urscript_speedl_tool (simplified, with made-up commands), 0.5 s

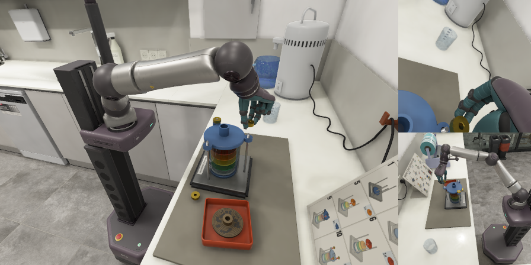R 138 320 506, 2 100 2, 70 -3 71, 20, tips 15 25 125, 24 60 126, 7 60 126, -10 42 56, -22 42 51. Base. Camera 567, -3 57 82, 100 5 0

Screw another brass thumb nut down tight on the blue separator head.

speedl(in_tool([0.001, 0.006, 0.042, 0.00, 0.00, -0.01]), a=5)
rq_move(239)
set_thumb([0.000, 0.000, 0.000])
set_index([0.000, 0.000, 0.000])
set_middle([0.000, 0.000, 0.000])
set_ring([0.000, 0.000, 0.000])
set_little([0.000, 0.000, 0.000])
set_base([0.000, 0.000, 0.000])
